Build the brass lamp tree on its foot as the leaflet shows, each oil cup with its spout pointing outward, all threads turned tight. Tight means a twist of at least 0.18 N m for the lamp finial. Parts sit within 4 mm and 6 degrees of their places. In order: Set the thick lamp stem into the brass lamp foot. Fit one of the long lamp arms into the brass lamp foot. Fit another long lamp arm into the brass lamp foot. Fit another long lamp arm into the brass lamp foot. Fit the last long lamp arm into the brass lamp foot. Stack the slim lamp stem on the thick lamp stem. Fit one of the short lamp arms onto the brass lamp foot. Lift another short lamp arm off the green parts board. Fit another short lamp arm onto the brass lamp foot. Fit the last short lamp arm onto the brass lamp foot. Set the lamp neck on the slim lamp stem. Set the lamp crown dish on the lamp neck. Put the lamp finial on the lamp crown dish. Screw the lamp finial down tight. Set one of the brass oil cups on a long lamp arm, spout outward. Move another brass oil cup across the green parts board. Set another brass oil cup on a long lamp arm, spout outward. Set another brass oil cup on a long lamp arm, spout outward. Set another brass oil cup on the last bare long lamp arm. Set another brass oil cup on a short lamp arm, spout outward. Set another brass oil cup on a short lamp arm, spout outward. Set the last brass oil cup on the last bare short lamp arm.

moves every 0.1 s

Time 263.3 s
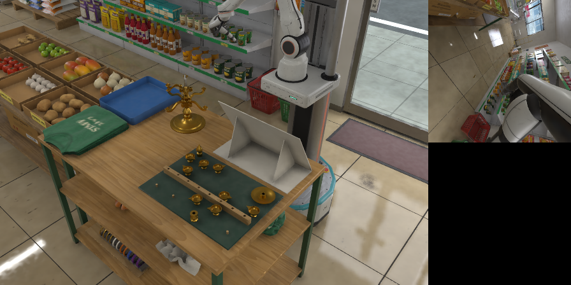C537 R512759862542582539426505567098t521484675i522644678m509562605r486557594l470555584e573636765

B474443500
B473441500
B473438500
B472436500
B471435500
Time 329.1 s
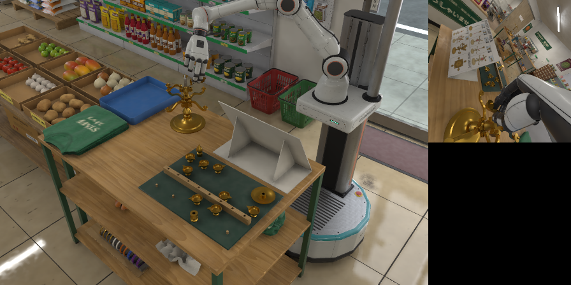C537 R476740693476597495507497400002t521555676i534579678m509579678r485561579l469559573e580651700

R502499499
hold
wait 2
R500501500499499500500
R499503500498499500500
R500503500
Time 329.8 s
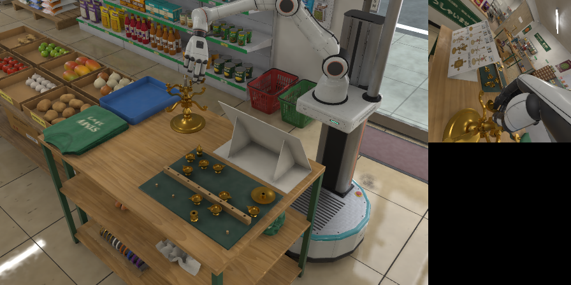C537 R475741693476597493508495400002t521555676i534579678m509579678r485561579l469559573e579652701

R501502499
R502502499
R501503500
R501502500
R501501500
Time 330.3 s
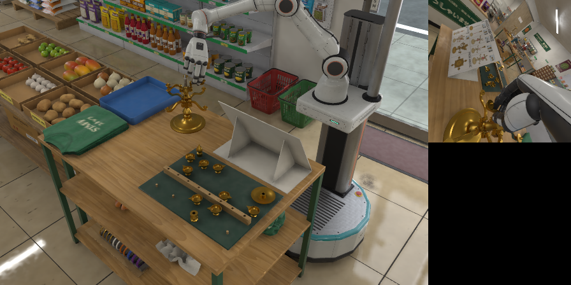C537 R475743693476597493508495400002t521555676i534579678m509579678r485561579l469559573e578652701

R502501500
R502501500
hold
R501499499
hold
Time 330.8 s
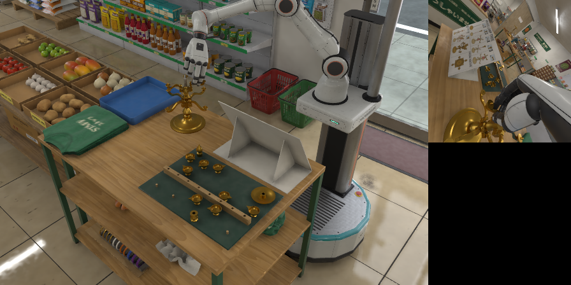C537 R475744693476597493508495400002t521555676i534579678m509579678r485561579l469559573e578652701

hold
R501500500
R501501500499499499500
R500502500499499498500
R500503500
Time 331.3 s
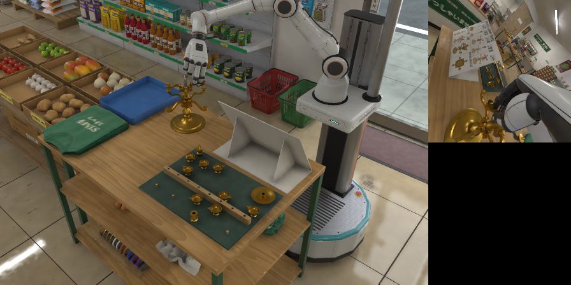C537 R475745693477597492509494401002t521555676i534579678m509578678r485561579l469559573e577654701

R500504499500500498500
R500504500500500498500
R501503500
R503502500500500503500
R504501500500500505500
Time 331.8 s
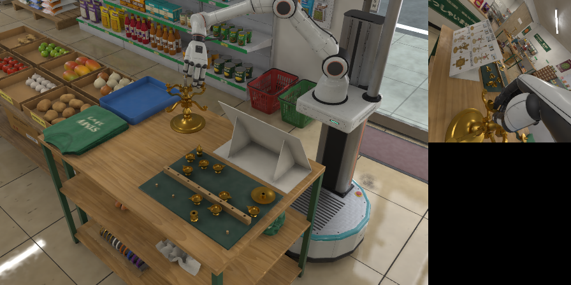C537 R475747693477597492509494401002t521555676i534579678m509578678r485561579l469559573e576655702

R503500500
R502500500
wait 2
Rt501515495i498492497m499492497
Rt500502499i500499499m500499499
Rt500499500i500501500m500501500
Rt500499500i500502500m500502500
Rt500499500i500502500m500502500
Rt500498500i500502500m500502500
